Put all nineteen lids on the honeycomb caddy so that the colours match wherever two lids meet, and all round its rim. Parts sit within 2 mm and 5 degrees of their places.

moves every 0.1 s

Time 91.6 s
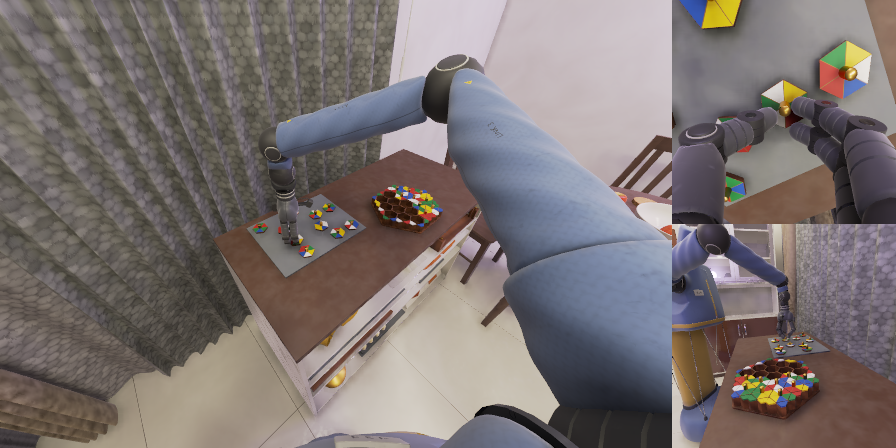C543 R463651405500600500509500400012t500482676i515517678m485517678e561525381 E490542

Rt500503501i500496501m500496501
Rt500501500i500499500m500499500
Rt500503499i500497499m500497499
Rt500507498i500495498m500495498
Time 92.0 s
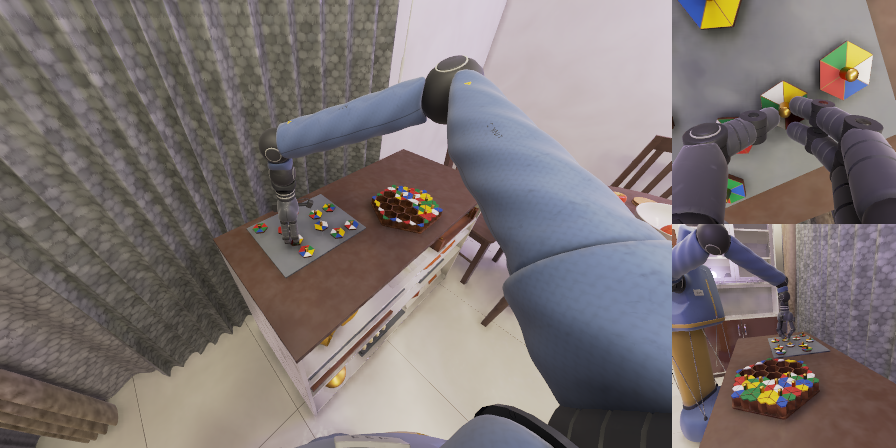C543 R463652405500600500509500400008t500484676i515515678m485514678e561525381 E490542

R499497499t500508497i500493498m500494498
R500487499
R502475500500501500500i500493498m500497499e504485497
R513464504500507500500
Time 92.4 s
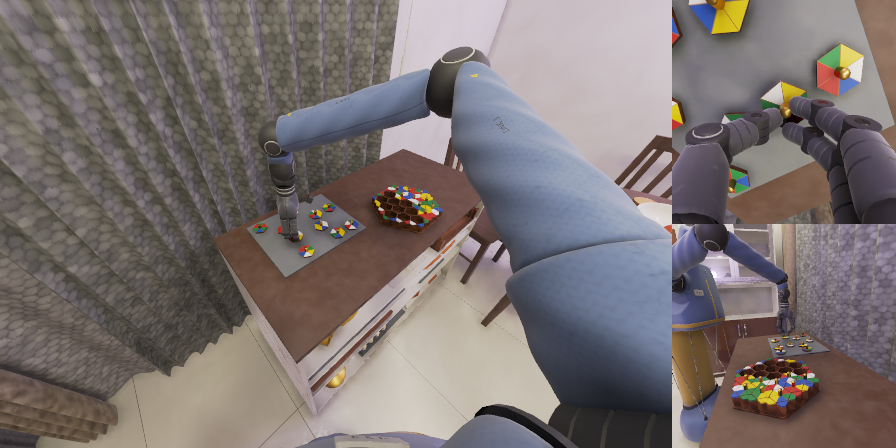C543 R464645405500600500507500400002t500487675i515514678m485509676e562522380 E490542

R525461510500515500500i500492497
R541471517499524500500e533480493
R552486522499529499500e537483492
R557494525499531499500e542495493
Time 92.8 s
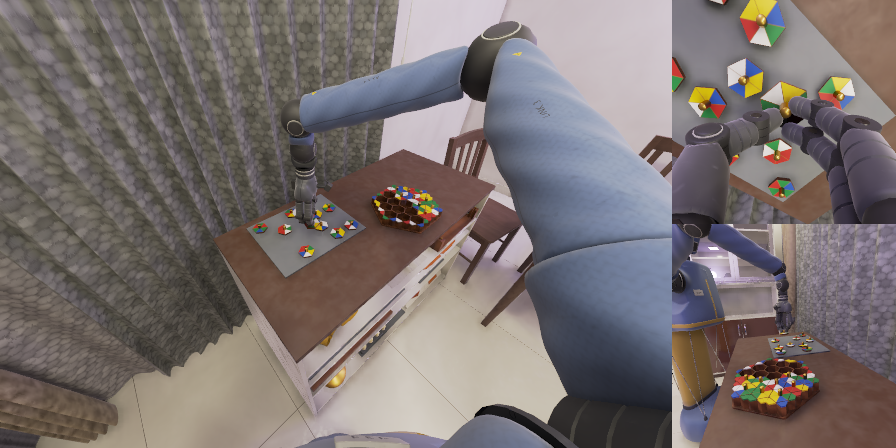C543 R482635413500600499472499404001t500487675i515514678m485508676e576513377 E490542

R557498525499531500500e546507494
R557499524499531500500e545512494
R557499524499530500500e543513493
R557498524499530500500e541510491
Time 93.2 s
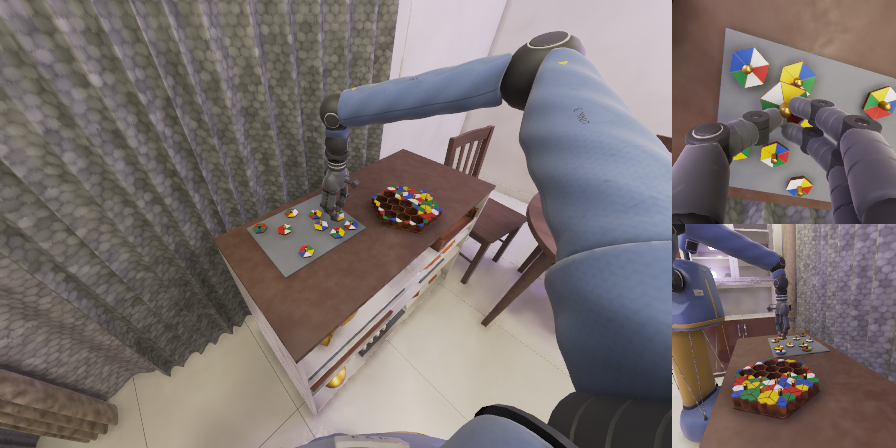C543 R503635422499600498437498422001t500487675i515514678m485508676e595516374 E490542

R558498525500531500500
R557498524500531499500
R557499524500531499500e528499489
R557499524499531500500e526495488
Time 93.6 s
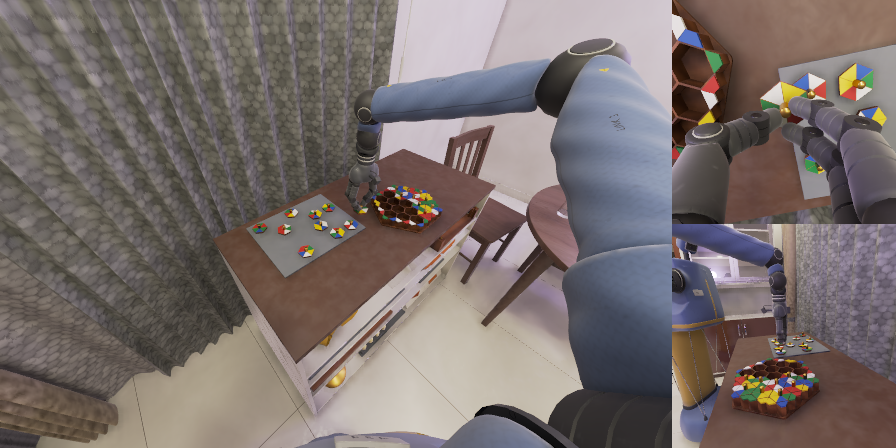C543 R527636433498600498409497458001t500487675i515514678m485508676e611518369 E490542

R558497524500531500500e528502488
R558498523500530500500e529511489
R558499524500530500500e525511490
R557499525500531500500e522512491
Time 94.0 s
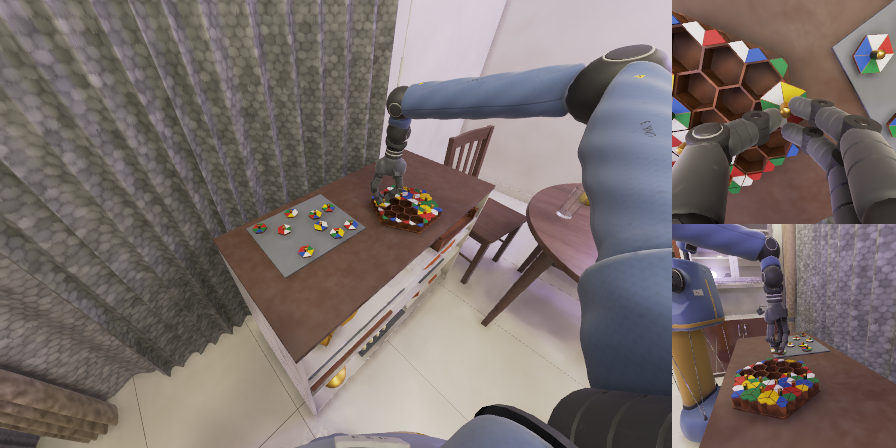C543 R552635444496600499400496501001t500487675i515514678m485508676e623520364 E490542

R556498524501531500500e520513492
R553498522501529500500e517512493
R547498520501526500500e512510495
R535500515500519500500
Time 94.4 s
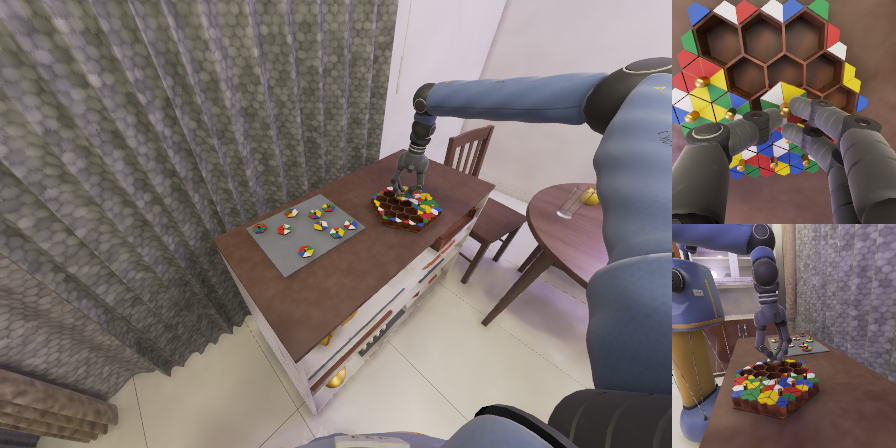C543 R576635455495600501411495546001t500487675i515514678m485508676e631523360 E490542

R523503509500512499500
R510505504501505499500
R502505500
R499502499
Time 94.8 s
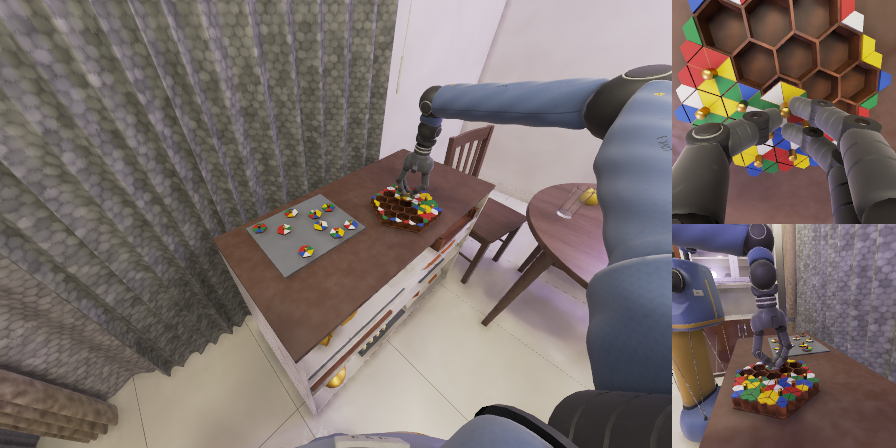C543 R581638456496600502415495552001t500487675i515514678m485508676e633526359 E490542

R499500499
hold
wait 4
R498497498
hold
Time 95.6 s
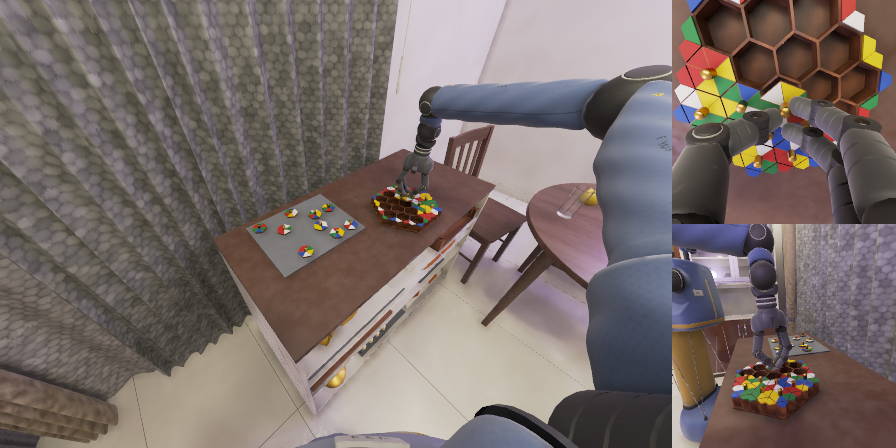C543 R581638456496600502414495552001t500487675i515514678m485508676e633526359 E490542

hold
hold
R500509499499501498500
R500518498498502496500
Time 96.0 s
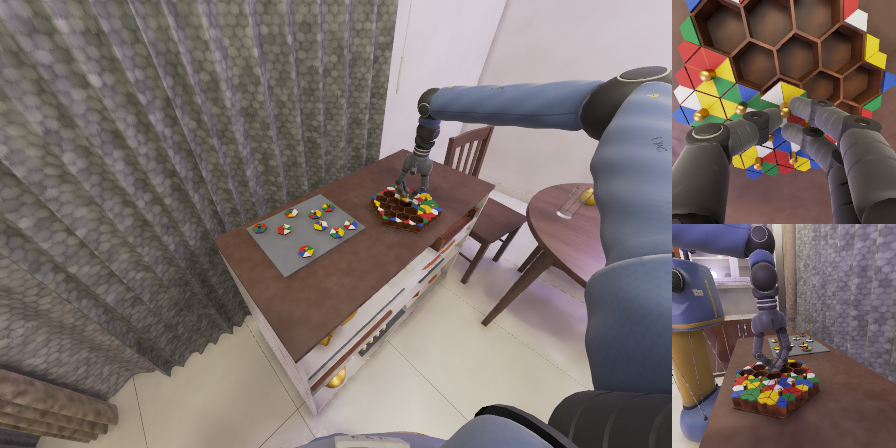C543 R581641457497600501415497552001t500487675i515514678m485508676e632526360 E490542

R499519499498502497500
R499512499t500503499i500494498
R499506498t500501500i500498499
R498502497t500499500i500501500m500501500
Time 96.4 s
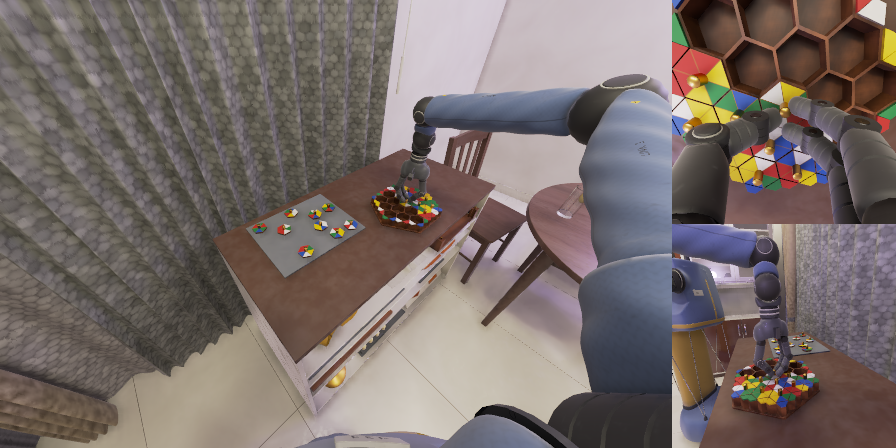C543 R581646456499600500416500554002t500486676i515514678m485508676e629530362 E490542

Rt500498500i500503500m500503500
Rt500497500i500504500m500504500
Rt500497500m500504500
hold
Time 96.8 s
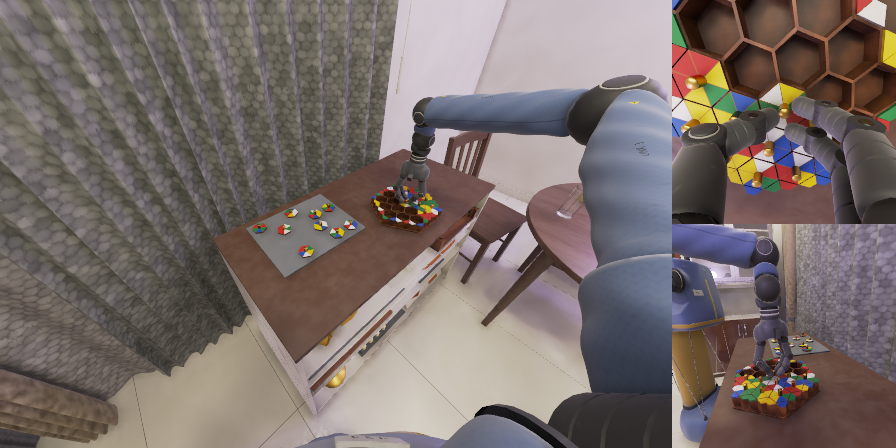C543 R580646456499600500416500554009t500483676i515518678m485512676e629530362 E490542

R499497498t500498499
R500489499
R499480499t500499500m500502501e496491501
R489476496t500499501m500504501
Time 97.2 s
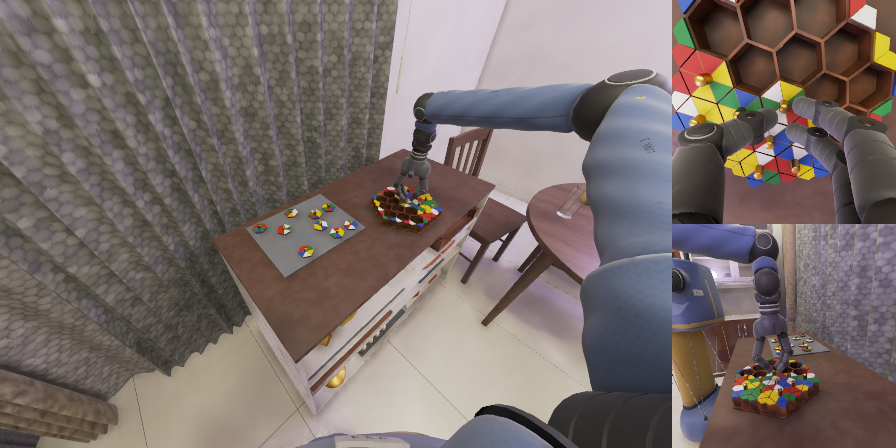C543 R580642456499600500416499554012t500482675i515518678m485513676e629528362 E490542

R475478491t500499501m500505502
R457487486t500499501e484491507
R444493482e476485510
R438497479e473489512
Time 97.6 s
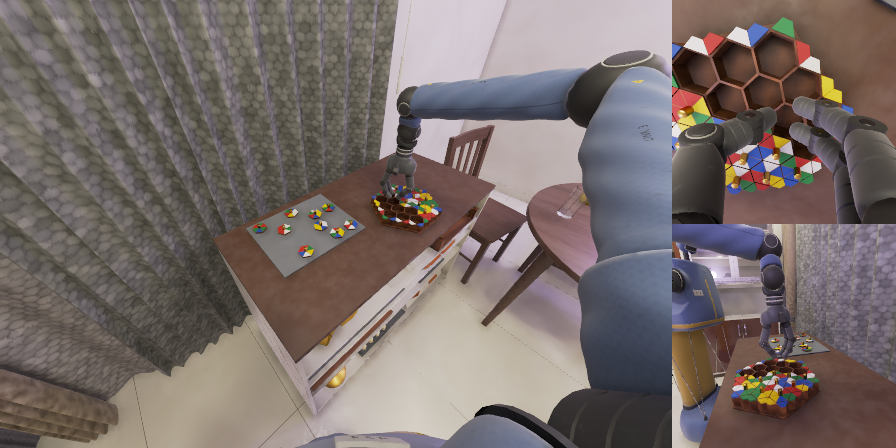C543 R561637450500600500416500554015t500481676i515518678m485517678e624522363 E490542

R438498478t500499500m500501500e474497513
R439499479e473503514
R439498479e470504515
R438499479500500500500e468502514
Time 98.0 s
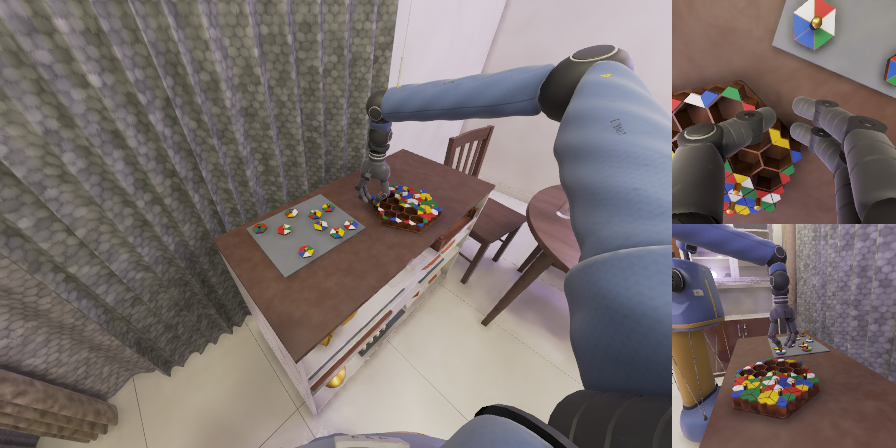C543 R536637442500600500416500554016t500480676i515518678m485518678e613520368 E490542

R438498479e466502514
R437499479e464504514
R438498479e460495512
R438499479e454489511
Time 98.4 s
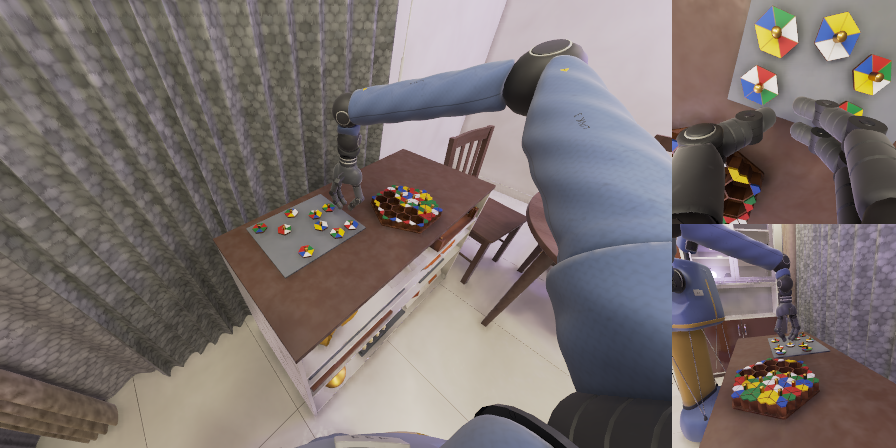C543 R510637434500600500416500554016t500480676i515518678m485518678e598519374 E490542

R440500480e455494510
R447507482e461506510
R459513486e469512509
R475515491
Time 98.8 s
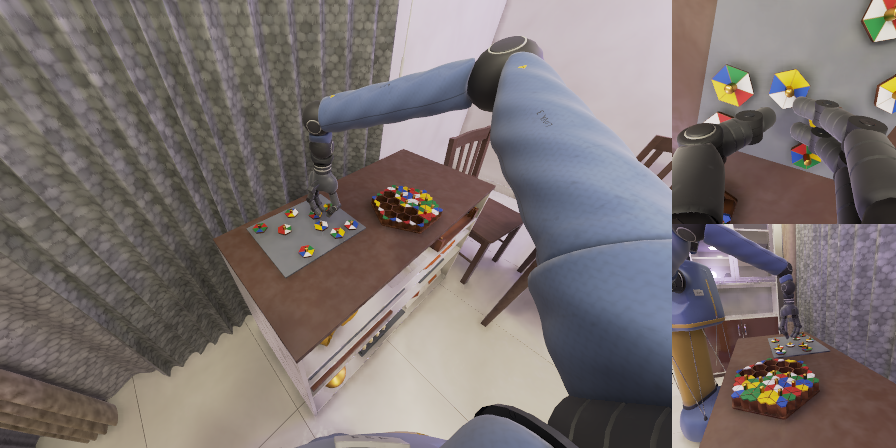C543 R491642427500600500416500554016t500480676i515518678m485518678e582518377 E490542

R488514495
R497508498
R499502498500500500500
hold
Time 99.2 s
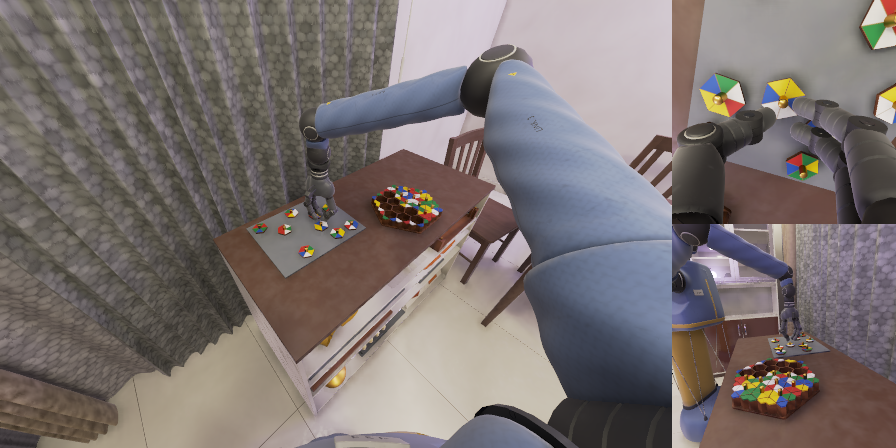C543 R489645427500600500416500554016t500480676i515518678m485518678e580521378 E490542

hold
hold
hold
R500499500
R500500500
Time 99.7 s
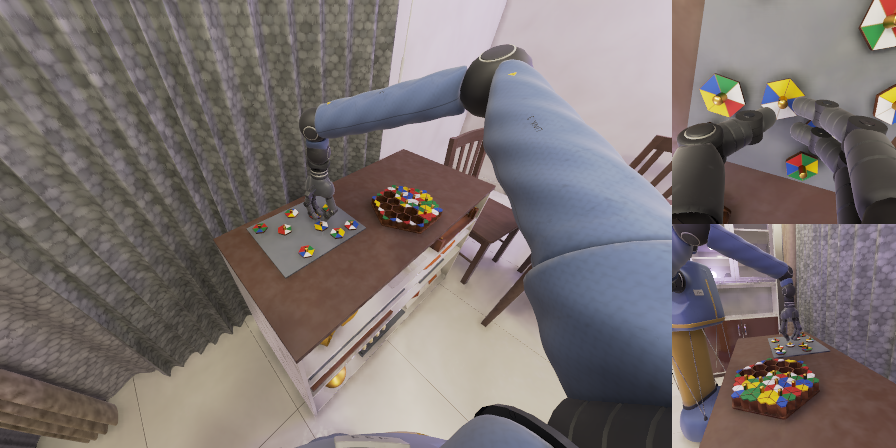C543 R489645427500600500416500554016t500480676i515518678m485518678e580521378 E490542

R500499499
hold
hold
hold
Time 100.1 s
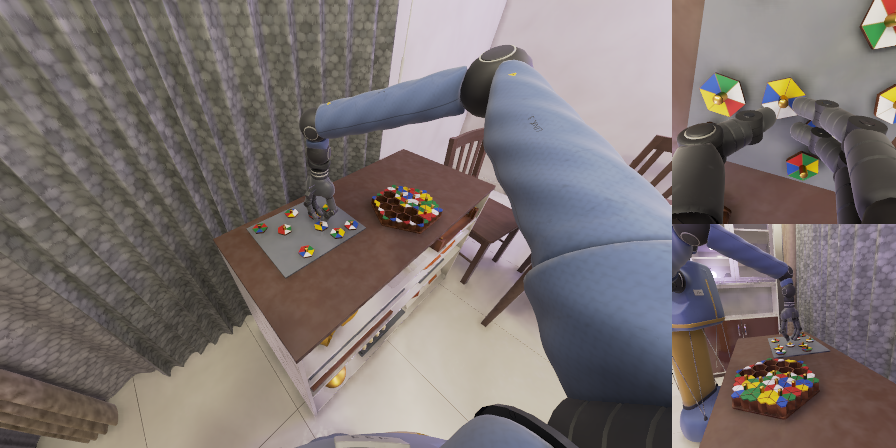C543 R489645427500600500416500554016t500480676i515518678m485518678e580521378 E490542

R500506499t500501500i500499500m500499500
R501513498t500504499i500496499m500497499
R501515498t500504500i500496500m500496500
R500511499t500502500i500498500m500499500
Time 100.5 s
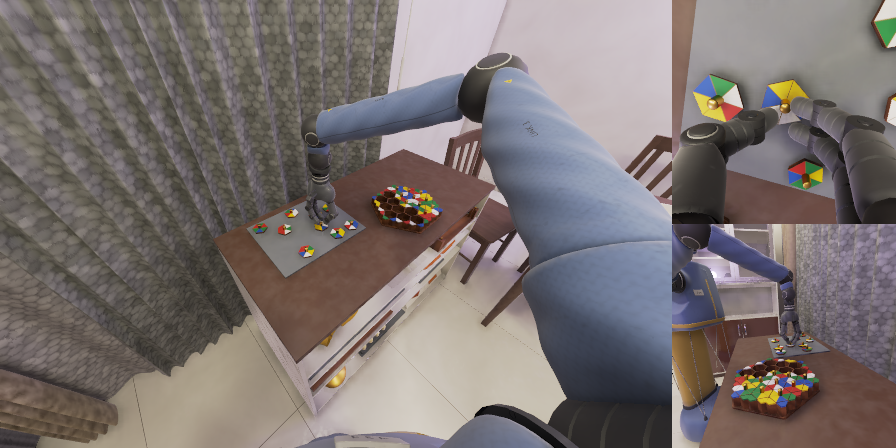C543 R490650427500600500416500554010t500483676i515515678m485516678e580524379 E490542

R499506499t500501501i500498501m500498501
Rt500501500i500499500m500499500
Rt500504499i500496499m500497499
Rt500501500i500498500m500499500
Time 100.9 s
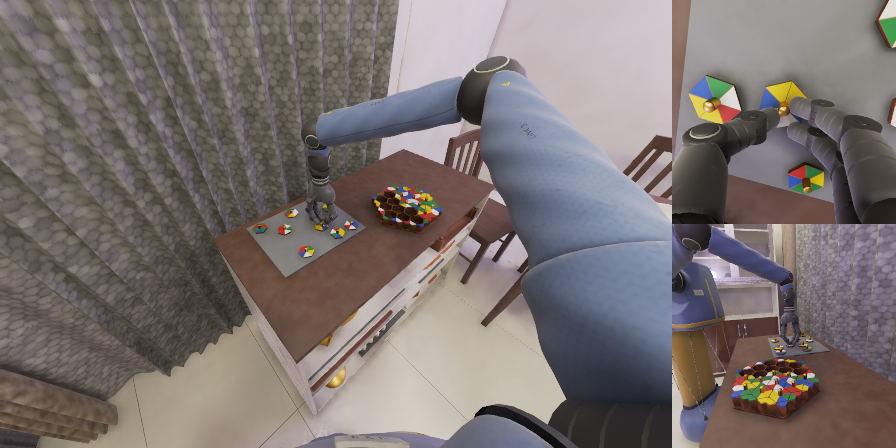C543 R490652427500600500416500554007t500485676i515514678m485514678e580525379 E490542

Rt500503499i500497499m500498499
Rt500505498i500495498m500496499
Rt500507497i500494497m500495498
R499497499
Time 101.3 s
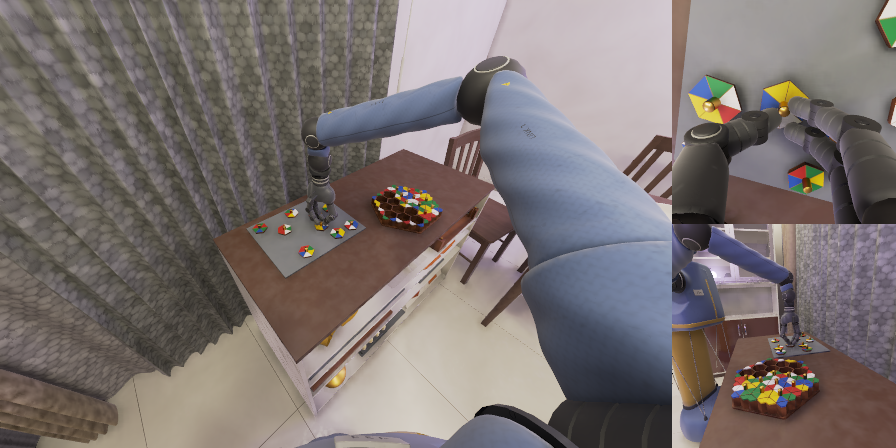C543 R490652427500600500416500554003t500486675i515513678m485510676e580525379 E490542

R500487499i500494498
R503474499500499500500e503487497
R516464501500492500500i500493498e514478493
R531462504500485500500e525474489
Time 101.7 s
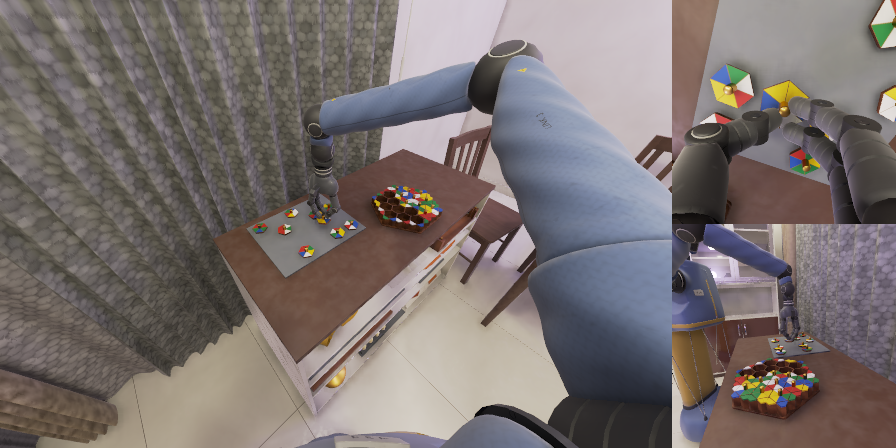C543 R494641427500600500412500547002t500487675i515513678m485509676e583519377 E490542

R548473508500478501500e537479487
R559487509500473501500e542487486
R564496510500471500500e542492486
R564498510500471500500e541494485
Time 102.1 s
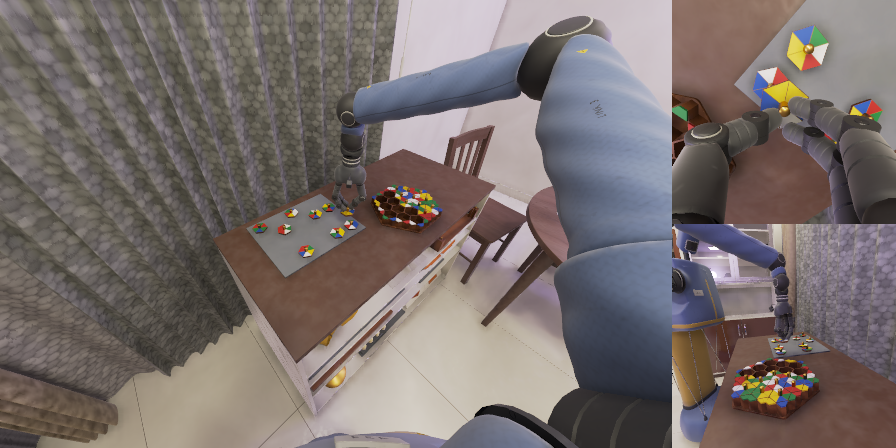C543 R518636432498600500401499511002t500487675i515513678m485509676e600511371 E490542

R563498511500471500500e539494484
R564498511500471501500
R564498510500471500500e539508485
R565498510500471500500
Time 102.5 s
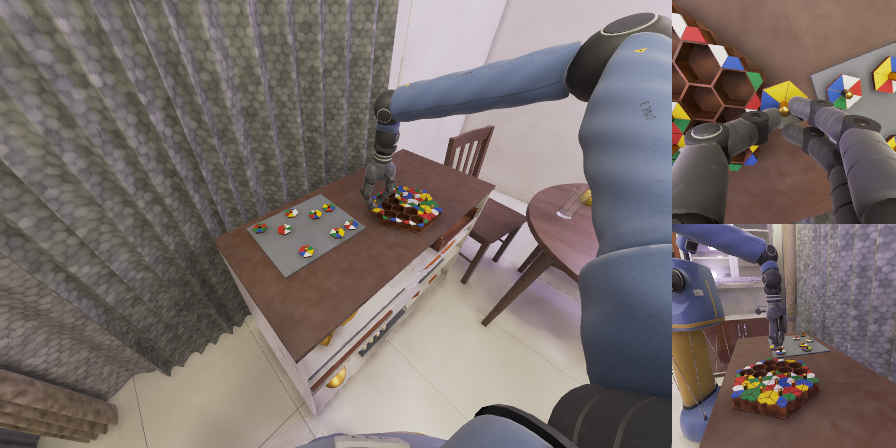C543 R542636436497600499404497474002t500487675i515513678m485509676e617510364 E490542

R564499511500471500500
R563498511500471500500e529508486
R558498509500473500500e526511488
R552499508500475500500e518506491
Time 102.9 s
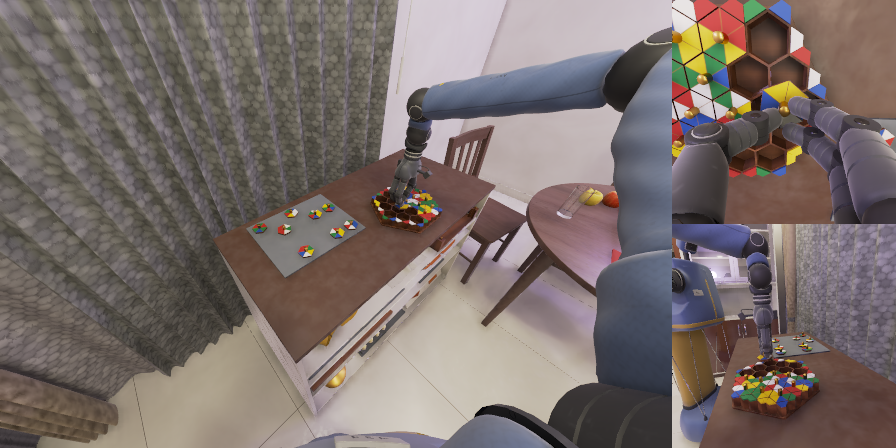C543 R569636441497600497422495438002t500487675i515513678m485509676e631513357 E490542

R539500507500482499500e508501495
R526503504500489499500e504503498
R512505501501495499500e501505501
R503506499
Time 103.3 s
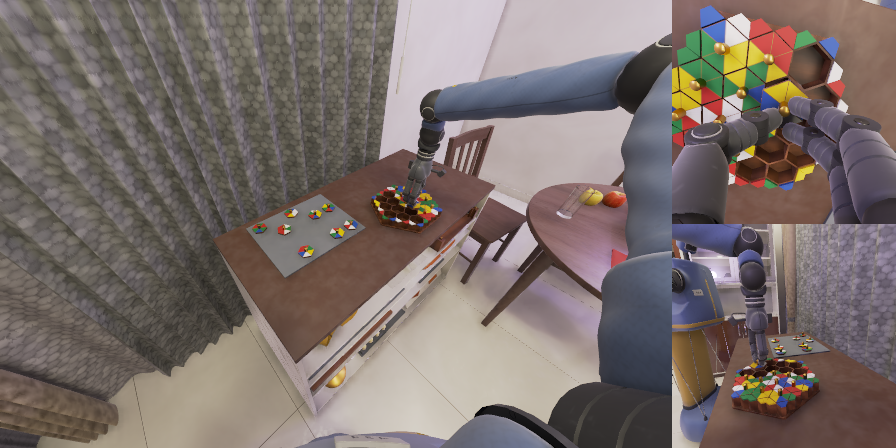C543 R581638443498600496435496424002t500487675i515513678m485509676e634513355 E490542

hold
hold
R499498499
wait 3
R498498499
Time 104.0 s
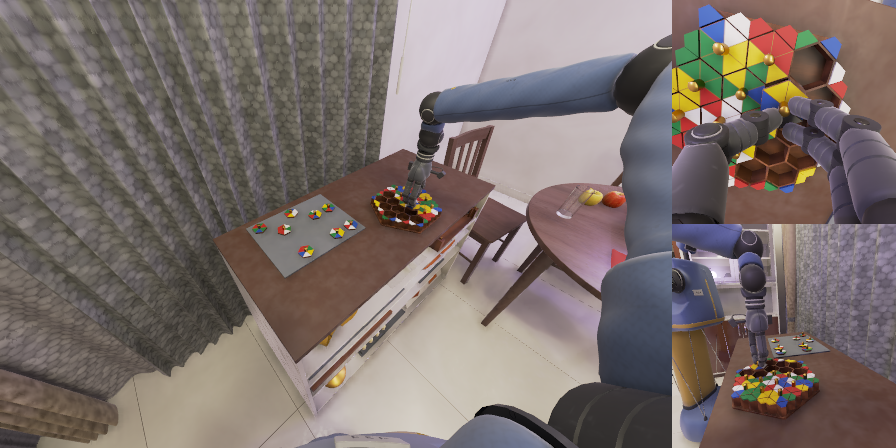C543 R581639443498600497435496424002t500487675i515513678m485509676e634514355 E490542

hold
hold
R499498498
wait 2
R499507500499501500500e499515505
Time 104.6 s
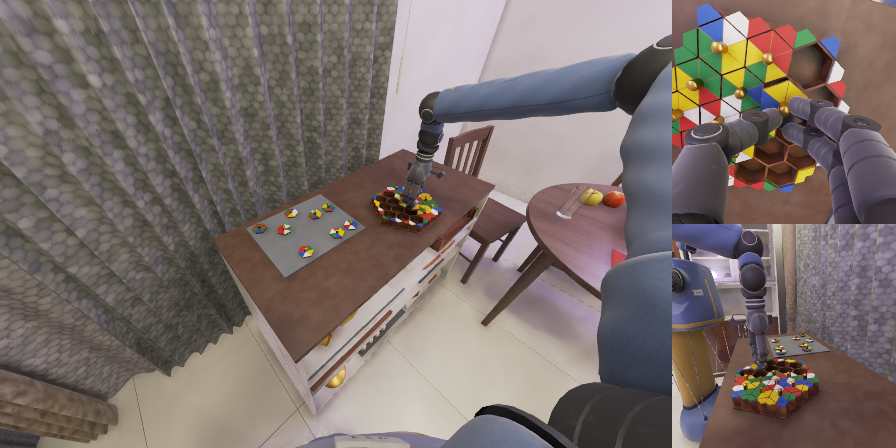C543 R581639443498600497435496424002t500487675i515513678m485509676e634514355 E490542

R499516500499502501500t500504499i500492497m500499500e500527508
R500518500499502500500
R500511499t500503499i500494498
R498505498t500501499i500498499m500501500
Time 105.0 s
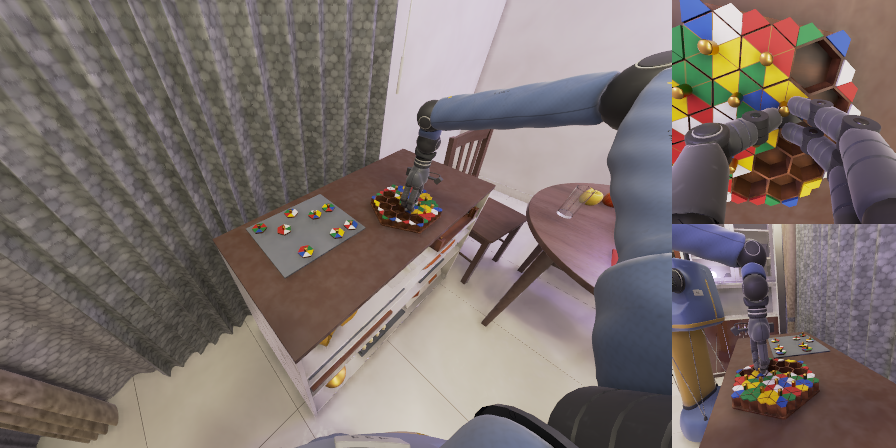C543 R581646443498600495434495425002t500486676i515513678m485508676e634521357 E490542

R498502497t500499500i500501500
R498500498t500498500i500503500m500503500
Rt500497500i500504500m500504500
Rm500504500
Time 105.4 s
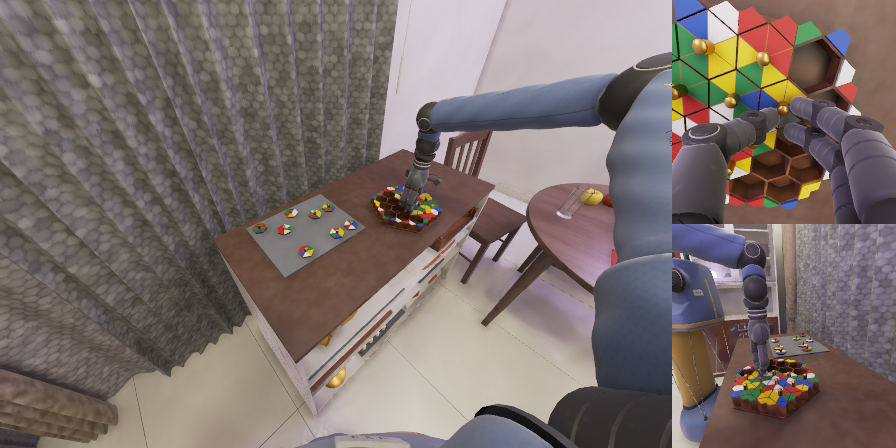C543 R580646443498600495434495425007t500484676i515516678m485511676e634521357 E490542

hold
R500497499t500498500
R500489499
R498480499i500501500m500501501
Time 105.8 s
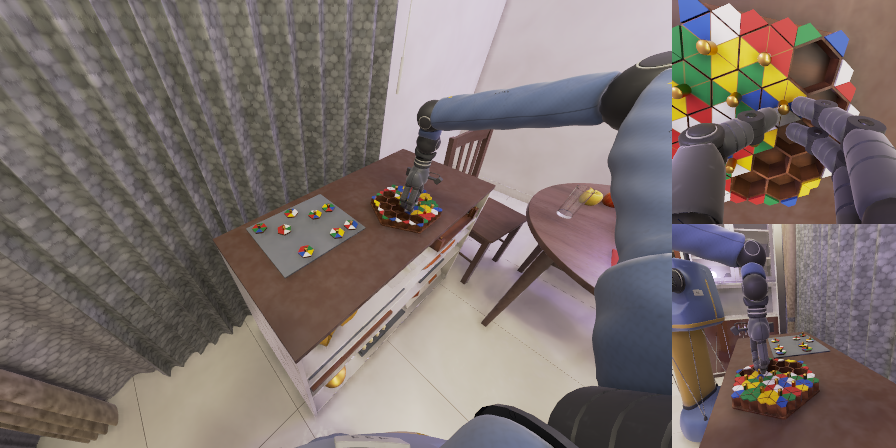C543 R581644443498600496434495425011t500482676i515517678m485513676e635521357 E490542

R487476499m500503502
R473480500500501500500t500499501m500504502
R455488501500504500500
R441494501500507500500t500499501m500503501e467501520
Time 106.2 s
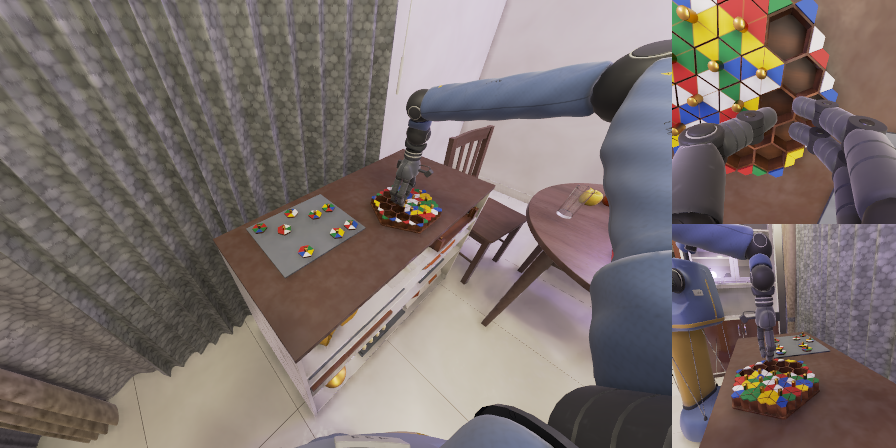C543 R567638444497600496431495428014t500481676i515518678m485517678e630518359 E490542

R435498500500510500500e462502522
R433498501500512500500e460505522
R434498500501514500500e460507521
R435498500501514500500
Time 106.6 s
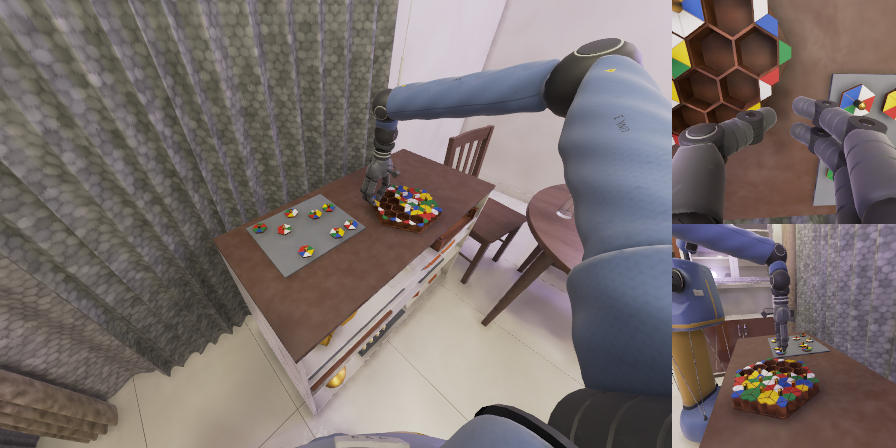C543 R540637444497600497419496442015t500480677i515518678m485518678e614518368 E490542

R435498500501514499500
R434498501501514500500
R433499501500514500500e450508517
R435499501500514500500
